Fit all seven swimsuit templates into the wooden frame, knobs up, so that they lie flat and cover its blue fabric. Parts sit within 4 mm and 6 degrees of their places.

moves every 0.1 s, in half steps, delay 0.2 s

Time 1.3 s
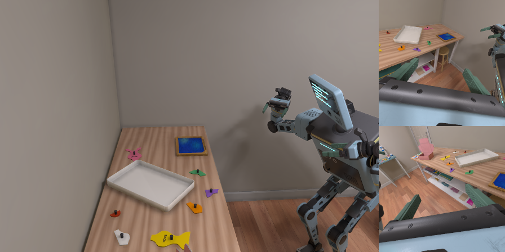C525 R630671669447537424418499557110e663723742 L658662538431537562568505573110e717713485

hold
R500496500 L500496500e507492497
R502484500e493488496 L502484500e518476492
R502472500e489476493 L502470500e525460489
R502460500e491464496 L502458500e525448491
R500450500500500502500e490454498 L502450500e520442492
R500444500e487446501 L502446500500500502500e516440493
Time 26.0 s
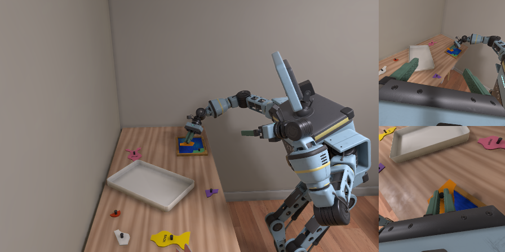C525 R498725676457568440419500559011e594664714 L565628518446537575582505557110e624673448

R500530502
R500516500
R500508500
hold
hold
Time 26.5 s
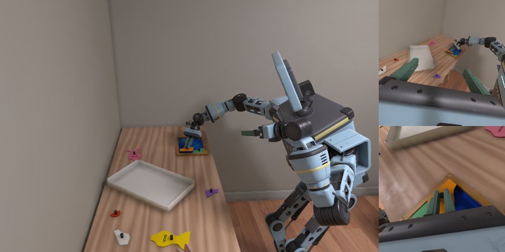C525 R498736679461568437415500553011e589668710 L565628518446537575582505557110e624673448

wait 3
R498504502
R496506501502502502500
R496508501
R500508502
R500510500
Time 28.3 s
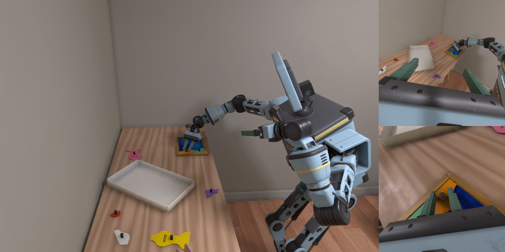C525 R497741678460568438415499553029e587669709 L565628518446537575582505557110e624673448

R500486500
R500468500
R500446502e512476511
R500432502e516470512
R500428500
R500434500
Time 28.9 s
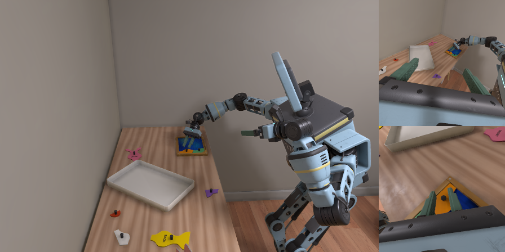C525 R497732678460568438415499553029e589667711 L565628518446537575582505557110e624673448

R500450500
R500466502
R500484500
hold
R500500500
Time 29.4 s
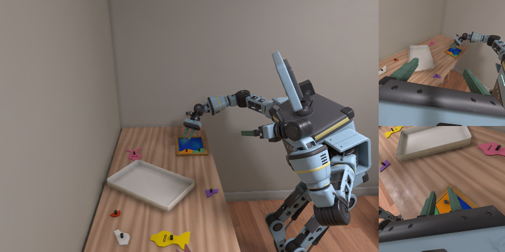C525 R497718678460568438416499554029e593662713 L565628518446537575582505557110e625673448

hold
B501500500
B507501501
B519503504
R497502497502500498500 B532504507
B544506509
R494504499 B553508510
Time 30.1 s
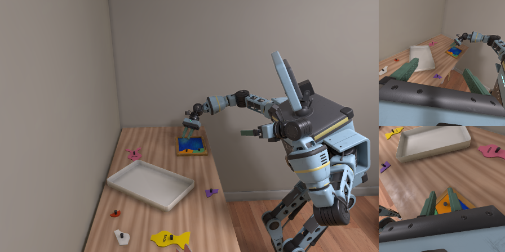C525 R494718676460567438415499553029e589662712 L564627517445537575582505557110e622673447

B558508511
B560508512
B560509512
B556508511
B549507510
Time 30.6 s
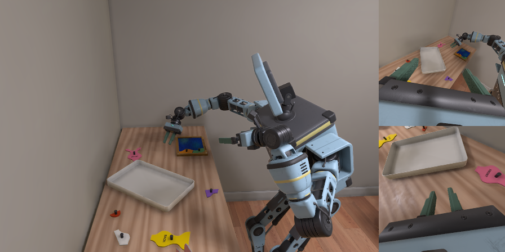C525 R463718657463568437413499550029e557662697 L538628501442537573579505561110e601673434

B539506508
B528504506
B514502503
hold
hold
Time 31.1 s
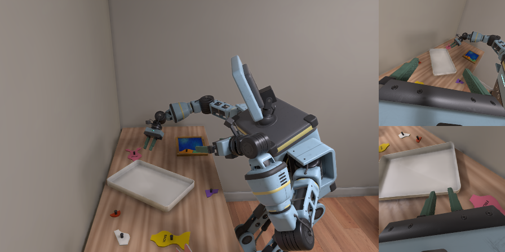C525 R437718639466569436412499547029e530662683 L518628486440537571577505563110e583673421

hold
hold
R497502497
hold
hold
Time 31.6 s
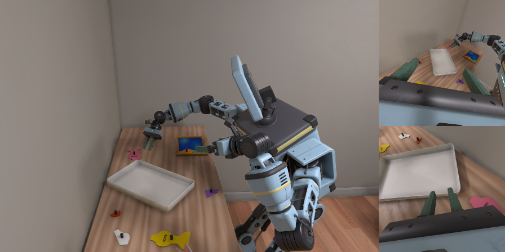C525 R437718639465568436412499547029e530662682 L518628486440537571577505563110e583673421

hold
hold
R492502506500506500510
R487504513500514500500
R483504521500524500500
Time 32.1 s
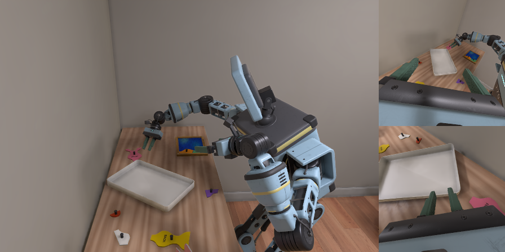C525 R437718639465568436412499547029e529662682 L518628486440537571577505563110e582673421

R478506524502532498500
R475506527502536498500
R473506527502538498500
R475506529500538498500
R475506529500538500500
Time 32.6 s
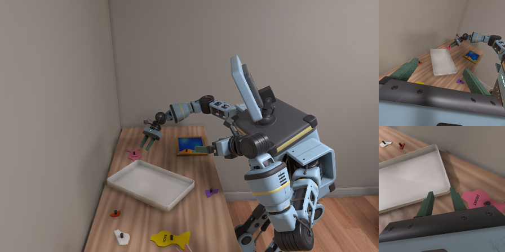C525 R432720645452569446425499566039e531662684 L518628486440537571577505563110e582673421

R476508532502538498500
R477508530502538498500
R477508530500538498500
R477510530500538498500
R477510530500540498500
